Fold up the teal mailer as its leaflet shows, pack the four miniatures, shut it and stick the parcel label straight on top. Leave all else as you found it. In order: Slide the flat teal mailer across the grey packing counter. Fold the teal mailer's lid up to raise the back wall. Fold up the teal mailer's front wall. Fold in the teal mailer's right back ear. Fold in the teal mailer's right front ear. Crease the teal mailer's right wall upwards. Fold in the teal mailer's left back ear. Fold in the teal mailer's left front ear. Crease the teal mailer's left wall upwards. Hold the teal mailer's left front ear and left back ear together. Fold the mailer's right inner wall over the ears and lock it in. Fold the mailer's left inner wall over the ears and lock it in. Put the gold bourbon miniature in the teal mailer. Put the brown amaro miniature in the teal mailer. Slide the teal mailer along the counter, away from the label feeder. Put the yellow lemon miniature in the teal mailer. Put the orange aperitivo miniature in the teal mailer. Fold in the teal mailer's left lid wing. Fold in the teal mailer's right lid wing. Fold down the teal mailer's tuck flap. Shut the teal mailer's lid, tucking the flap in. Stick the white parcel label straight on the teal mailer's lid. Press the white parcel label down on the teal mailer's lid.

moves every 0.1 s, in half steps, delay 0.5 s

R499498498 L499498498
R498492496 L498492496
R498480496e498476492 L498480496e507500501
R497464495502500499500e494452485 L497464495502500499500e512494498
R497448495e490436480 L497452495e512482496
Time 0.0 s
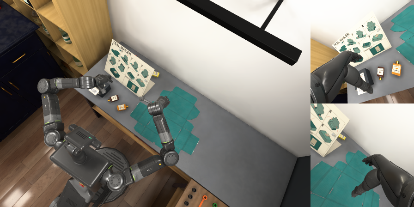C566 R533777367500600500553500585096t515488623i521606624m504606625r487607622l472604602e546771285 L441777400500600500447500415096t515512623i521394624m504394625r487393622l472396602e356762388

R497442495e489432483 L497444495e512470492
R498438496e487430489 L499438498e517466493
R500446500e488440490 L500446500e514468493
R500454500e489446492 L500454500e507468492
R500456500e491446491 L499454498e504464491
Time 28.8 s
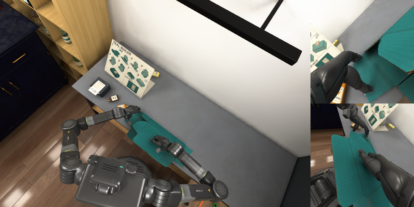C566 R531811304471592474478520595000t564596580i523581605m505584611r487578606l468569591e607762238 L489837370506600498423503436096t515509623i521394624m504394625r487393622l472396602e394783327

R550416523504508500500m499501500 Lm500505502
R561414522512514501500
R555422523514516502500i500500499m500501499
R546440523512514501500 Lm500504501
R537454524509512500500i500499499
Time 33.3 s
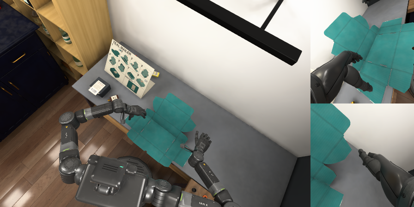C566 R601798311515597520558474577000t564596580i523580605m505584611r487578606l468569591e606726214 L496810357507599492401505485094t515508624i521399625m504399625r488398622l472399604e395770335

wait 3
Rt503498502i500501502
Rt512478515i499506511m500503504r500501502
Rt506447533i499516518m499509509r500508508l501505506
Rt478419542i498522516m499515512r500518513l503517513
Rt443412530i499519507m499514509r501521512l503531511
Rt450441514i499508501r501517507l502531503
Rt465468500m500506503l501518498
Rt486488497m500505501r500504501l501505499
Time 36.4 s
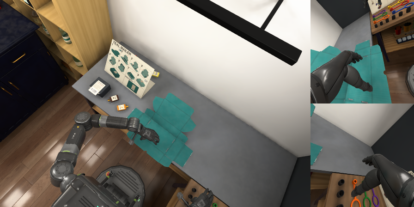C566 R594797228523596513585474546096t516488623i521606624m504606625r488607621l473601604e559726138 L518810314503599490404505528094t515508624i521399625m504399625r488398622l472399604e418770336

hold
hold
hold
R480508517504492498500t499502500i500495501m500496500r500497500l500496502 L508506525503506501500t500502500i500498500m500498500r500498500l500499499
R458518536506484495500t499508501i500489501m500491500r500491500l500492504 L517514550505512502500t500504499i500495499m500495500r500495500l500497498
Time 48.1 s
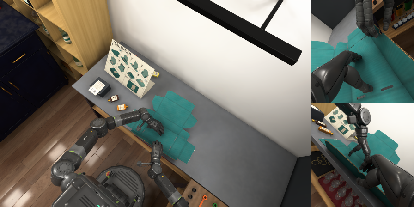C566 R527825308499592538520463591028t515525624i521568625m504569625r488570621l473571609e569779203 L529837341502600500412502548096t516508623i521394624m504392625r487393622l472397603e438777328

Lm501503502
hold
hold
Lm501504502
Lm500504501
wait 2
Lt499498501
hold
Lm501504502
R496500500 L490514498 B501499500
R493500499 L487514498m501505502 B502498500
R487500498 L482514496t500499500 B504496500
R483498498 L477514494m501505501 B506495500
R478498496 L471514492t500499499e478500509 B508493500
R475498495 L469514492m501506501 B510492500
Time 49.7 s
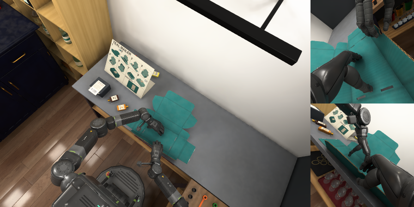C566 R527825308499592538520463591028t515525624i521568625m504569625r488570621l473571609e569779203 L530837341502600500412502548096t516509623i521394624m504393625r487393622l472397603e438777328

R472500494 L464514492t500499500 B511491500
R469500493 L462514493 B512491500
R467500492 L460512492 B512490500
R468498494 L460514492 B512490500
R468498494e491510514 L460514492 B512490500
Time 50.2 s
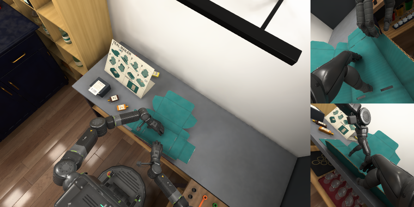C566 R526825308499592538520463591028t515525624i521568625m504569625r488570621l473571609e571780205 L529837341502600500412502548096t516509623i521394624m503393625r487393622l472397603e437777330

R468498494e491508514 L462514493 B512490500
R469500493 L462514493 B511491500
R475500495 L468514494t499499500m501505502 B509492500
R479500495 L470514495 B508493500
R482498496 L475514495 B506495500
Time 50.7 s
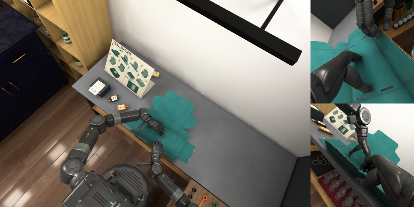C566 R527825308499592538521463590028t515525624i521568625m504569625r488570621l473571609e577784209 L530837341502600500412502548096t516509623i521394624m504394625r487393622l472397603e436778334

R487498498 L481514494 B504497500
L487514496 B502498500
R496498500
Lt499499500
L492514497m500505501
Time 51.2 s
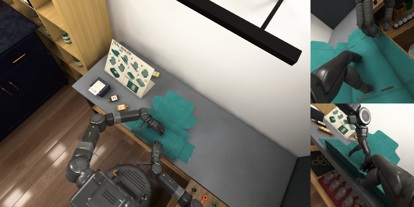C566 R527825308499592538521463590028t515525624i521568625m504569625r488570621l473571609e581787213 L530837341502600500412502548096t516509623i521394624m505393625r487393622l472397603e435778336

hold
hold
L500498500500500500500
Lm501506502
hold
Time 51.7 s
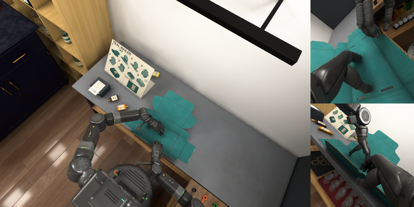C566 R527825308499592538520463591028t515525624i521568625m504569625r488570621l473571609e581787213 L530837341503600500412502548096t516509622i521394624m504394625r487393622l472397603e435778336

L499502498t500502501m500502501
L494508497500500504500t500503501
L489514497501502506500t500503500m500501500
Lt500502500m500500499
Lm501500500
L494514497501500506500t500502500
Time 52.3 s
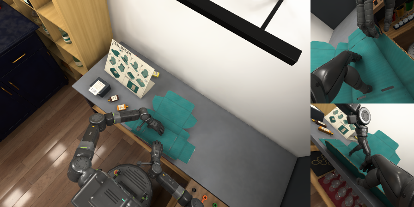C566 R527825308499592538520463591028t515525624i521568625m504569625r488570621l473571609e581787213 L530837341503600500412503548096t515509623i521394624m505397626r487393622l472397603e435778336

Lt501502499
Lt501502499
Lm501501502
Re491514491
Re476536476 Lm501501502
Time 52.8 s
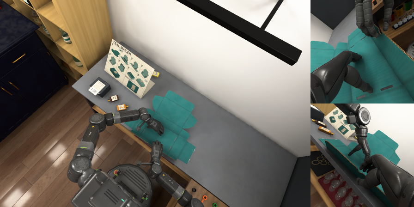C566 R526825308499592538520463591028t515525624i521568625m504569625r488570621l473571609e581787213 L529838341502600500412502548096t515511623i521394624m503395625r487393622l472397603e435778336

Re461554464
Re450560460 Lm501501501
Re444558461
Re440556463
Re435554466
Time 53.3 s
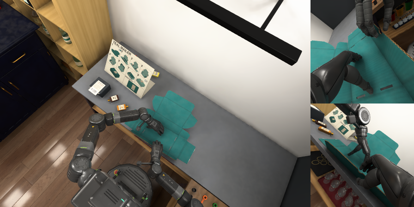C566 R526825308499592538520463591028t515525624i521568625m504569625r488570621l473571609e579790211 L529837341503600500412503548096t516513622i521394624m504394625r487393622l472397603e435778336

Re430552469 Lt500499500
Re424548472
Re420544476 Lt499499500
Re415542479 Lt499501499m502501501
Re410538483 Lt499503499
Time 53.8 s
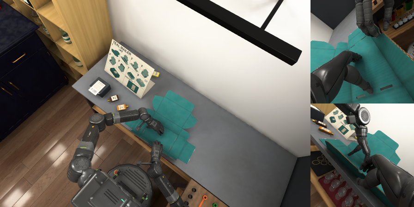C566 R526825308499592538520463591028t515525624i521568625m504569625r488570621l473571609e565804202 L529837341503600500412503548096t515513622i521394624m504394625r487393622l472397603e434778336

R505498497t500497500i500503500m500503500r500502500l500502500e416530485 Lt499505498
R525498483t500491500i500508500m500508500r500508500l500508500e460512471 Lt500501500
R550498463t500486500i500514500m500513500r500512500l500513500 Lt501498501
R576500447t500483500i500517500m500516500r500517500l500517499 Lt501496502
R588500439t500485500i500515500m500515500r500515500l500514499
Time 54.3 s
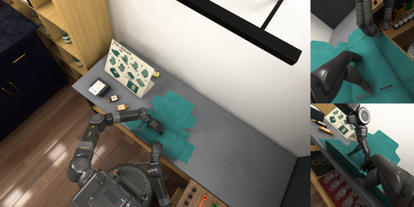C566 R526825308499592538520463591028t515525624i521568625m504569625r488570621l473571609e550813197 L529838341503600500412503547096t515513622i521394624m504394625r487393622l472397603e434778336

R592500434
R592498434
R590500435 Lt501498501m501502502
R591500437
R592500439
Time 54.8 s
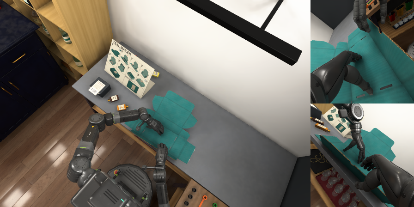C566 R537825300499592538520463591059t515510624i521584626m504584625r488584622l472587609e545815188 L529838341503600500412503547096t515514622i521394624m504393625r487393622l472397603e434778336

R593500449496498502500 Lt500498500
R595506483491494505500
R594510525484492508500 L495514496t502499500
R589512562479490511500 Lt497499500m502501501
R579512583478488514500 Lt501501500m502501500
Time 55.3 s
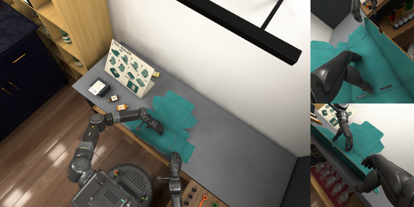C566 R559825284499592538520463590073t515503624i521591626m504591625r488591622l472593608e561801168 L529837341503600500412503547096t515512623i521394624m504394626r487393622l472397603e434778336

R570512592478486514500 Lt497500500m502501500
R567512594478486514500 Lt498501500
R567510594477486512500 Lt501501500m502501501
R565510590477486512500 Lt503501500
R554510582480488510500
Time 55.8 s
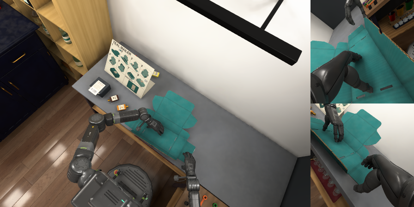C566 R584828289490596525516476596073t515503624i521591626m504591625r488591622l472593608e581785176 L529837341503600500412503547096t514511623i521394624m504394626r487393622l472397603e434778336

R544510572484490508500
R531510565486492507500 Lm501500501
R501508567489494506500 Lt501500500
R468510568492496502500
R453510556496498500500
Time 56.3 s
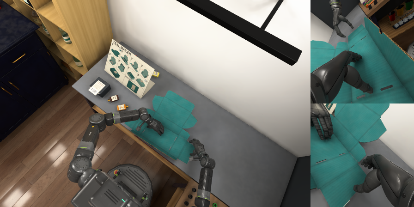C566 R599831311477597505505496600073t515503624i521591626m504591625r488591622l472593608e585782212 L529837341503600500412502547096t516512623i521394624m505394625r487393622l472397603e434778336

R456502536 Lt500500499
R470486498502502499500
R481472463502506499500 Lm500501502
R478468435504510500500
R461472425507514501500 Lt501499501
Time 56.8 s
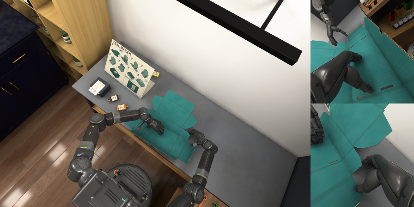C566 R597833327472596495499505600073t515503624i521591626m504591625r488591622l472593608e577776238 L529838341503600500412502548096t516512623i521394624m505394625r487393622l472397603e434778336

R444480432506520499500e522526387 Lt500499501
R432488447508526498500e511522404
R421494469509530495500i500498500 Lt499500501
R413498489508532494500i501498500
R414502508508532494500
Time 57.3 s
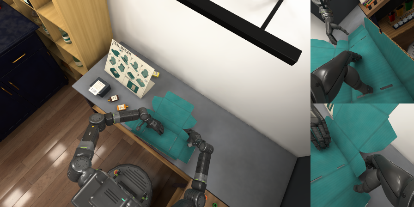C566 R590829321473596498504503600073t515503624i521592625m504591625r488591622l472593608e581780227 L529837341503600500412503548096t516512622i521394624m504393626r487393622l472397603e434778336

R424508523507532492500i501498500
R439514534507528492500i501498500 Lm501500501
R450516539506526490500 Lm501500500
R464516539506522490500
R476514537507518492500 Lt499501499
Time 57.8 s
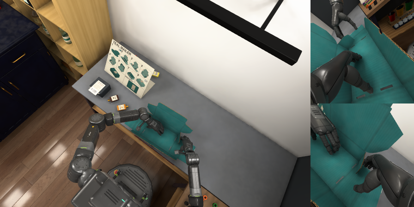C566 R573827312478597511528496596073t515503624i520591625m504591625r488591622l472593608e583787206 L529837341503600500412503547096t515512623i521394624m504394626r487393622l472397603e434778336

R488512524505512493500i501501500
R493506513
hold
Ri500501500
Ri500502500
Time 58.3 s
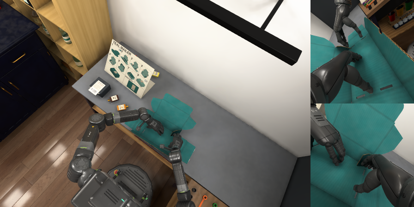C566 R561831321489597520548487587072t515503624i521589625m504591625r488591622l472593608e572797212 L529837341503600500412502547096t515512623i521394624m504393625r487393622l472397603e434778336

R504496495499496503500
R518486479497488506500i499502500 Lm502501501
R535474464492478511500
R558466461490470512500 Lt500502499
R574468468491466514500 Lt500504499
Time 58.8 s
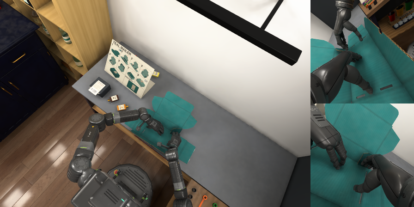C566 R559832323492597522551484585072t515503624i522590625m504591625r488591622l472593608e568800215 L529838341503600500412502547096t515513622i521394624m504393625r487393622l472397603e434778336

R591478484491464514500i500499500 Lt500505498
R595488491492468511500 Lt500503499m501501502
R586494483497480506500 Lt501498501
R568498462499488503500 Lt501496502
R552504435501488497500
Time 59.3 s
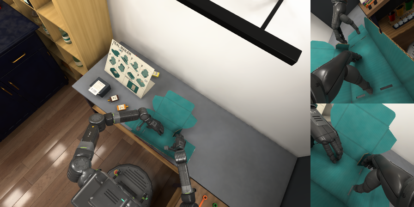C566 R567827317483597515538492592073t515503624i521591625m504591625r488591622l472593608e576794210 L529838341503600500412502547096t515513622i521394624m504393625r487393622l472397603e434778336

R532510418503482494500 Lt500498501
R500518412506472490500 Lt500498501
R472522415505466488500
R456524419505464488500 Lt500498501m501501501
R454522420505466488500 Lt500498501
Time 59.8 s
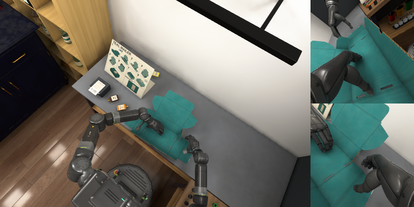C566 R587825311475597507519498598073t515503624i521591625m504591625r488591622l472593608e585783208 L529837341503600500412503548096t515514622i521394624m504393625r487393622l472397603e434778336

R453522418505464488500
R454522420505464488500e498476431
R457522421505464488500
R456524419505466488500
R451524424506466490500 Lt501498501
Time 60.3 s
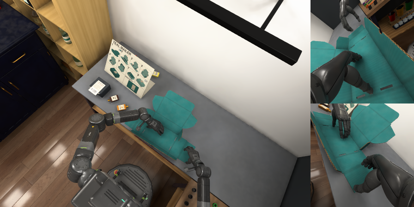C566 R585830290482598506493492599073t515503624i521591625m504591625r488591622l472593608e587781189 L529837341503600500412503547096t515513623i521394624m504394626r487393622l472397603e434778336

R444522436506466490500
R433518474503474492500
R422516511502484495500 Lm501501500
R430510534
R454502533
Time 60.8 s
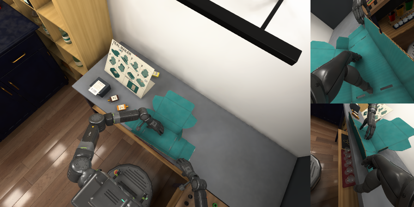C566 R574836270491599508463490592073t515503624i521590625m504591625r488591622l472593608e586776171 L529837341503600500412503547096t515512623i521394624m504394626r487393622l472397603e434778336

R499486516498504501500
R535474507498510501500 Lt500499500
R553468520499518498500 Lm502501501
R548466545499524498500
R544466558497528499500 Lt500499500m502501502
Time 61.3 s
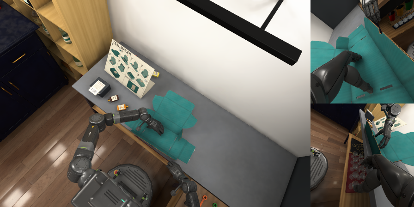C566 R558840268495599509448489585073t515503624i521590625m504591625r488591622l472593608e584778169 L529838341502600500412502547096t515512623i521394624m504393625r487393622l472397603e434778336

R540466560496528500500
R523474558495528498500
R508482554496528497500
R495486552496528497500
R494488548495526498500 Lt500500501
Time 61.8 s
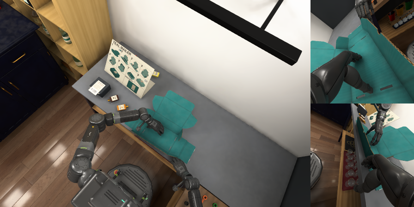C566 R567833276496600508462491592073t515503624i521590625m504591625r488591622l472593608e585779174 L529838341502600500412502547096t515512623i521394624m504393625r487393622l472397603e434778336

R484490547495524498500
R476492541493524499500
R470492538493524499500
R467492537493526499500
R455498535491524500500i501501500
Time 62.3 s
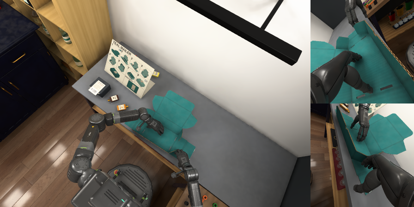C566 R570829289499600505485495599073t515503624i521590625m504590625r488591622l472593608e584784186 L529837341503600500412502547096t515512623i521394624m504394625r487393622l472397603e434778336

R445502533488522499500 Lt500501500
R440506524488520499500i501502500
R447506514491518500500
R454510502494514501500
R465508498495508503500i500501500
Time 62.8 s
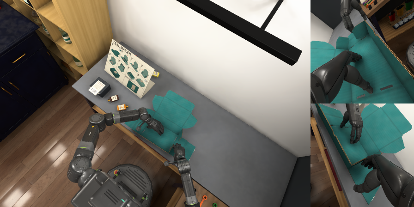C566 R563827298500600498506502600072t515503624i521590625m504591625r488591622l472593608e580791200 L529837341503600500412502547096t515511623i521394624m504394625r487393622l472397603e434778336

R479506495496504502500
hold
R499500498i500499500
hold
Lt500501500m501501501
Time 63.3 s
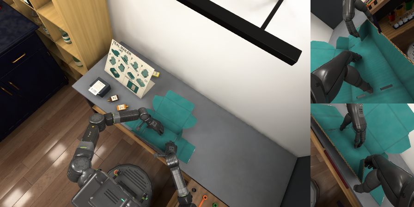C566 R550829301498600491520509598073t515503624i521592625m504591625r488591622l472593608e573797209 L529837341503600500412502547096t515512623i521394624m504394626r487393622l472397603e434778336

R504498500500498500500i500499500 Lm501501500
R524490499504494498500
R548482493506486499500
R563478478511478499500
R565480464515474499500e545460425
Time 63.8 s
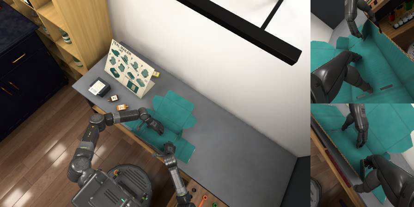C566 R549829301498600491520510597073t515503624i521591625m504591625r488591622l472593608e573797210 L529837341503600500412502547096t515512623i521394624m504394626r487393622l472397603e434778336

R551490455513474500500
R538496456509476500500
R528504458507478501500 Lm501501502
R529502460507480501500
R532492461504486500500
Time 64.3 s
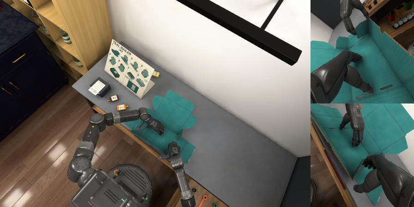C566 R560826298500600497507503600073t515503624i521591625m504591625r488591622l472593608e579791201 L529838341502600500412502547096t515513623i521394624m504394625r487393622l472397603e435778336

R535480464
R536474465
R533476467
R521484480 Lt500499500
hold
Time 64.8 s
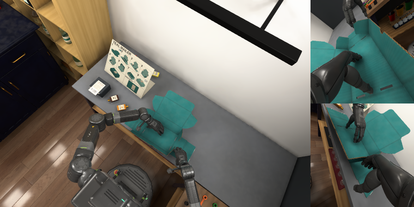C566 R568826289500600504490496599073t515503624i521591625m504591625r488591622l472593608e584785188 L529837341503600500412502547096t515513623i521394624m504394625r487393622l472397603e434778336

R500500500
Lt500499500
Lt500498500
Lm502501501
Lt500498501
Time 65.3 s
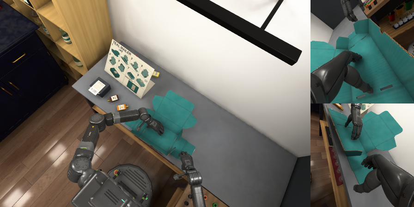C566 R575821282500600504489496599073t515503624i521591625m504591625r488591622l472593608e587778179 L529837341503600500412502547096t515513623i521394624m504394625r487393622l472397603e434778336

Lt500498501
Lt500497501
hold
Lt500497500m501501501
hold
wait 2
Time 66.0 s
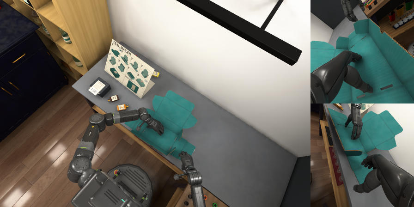C566 R575821282500600504489496599073t515503624i521591625m504591625r488591622l472593608e587778179 L529837341503600500412502547096t515510623i521394624m504393625r487393622l472397603e434778336

hold
Lt500499500
Lm501502501
hold
hold
hold
hold
hold
hold
hold
Lm500502501
hold
hold
hold
Lm501503502
Lt501498501
hold
hold
Lt501499500
Lm501502501
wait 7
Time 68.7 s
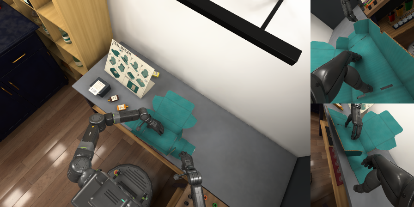C566 R575821282500600504489496599073t515503624i521591625m504591625r488591622l472593608e587778179 L529837341503600500412502548096t516509623i521394624m504394625r487393622l472397603e434778336

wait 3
Lt500499500m500502500
hold
hold
L494502497
L495490494
L494488476t500500501m502503502
L493490456t500503501m501501501
L490496438m500499500
L490496433500502500500t500502500
L492498437t500501500m499498499
L493498447
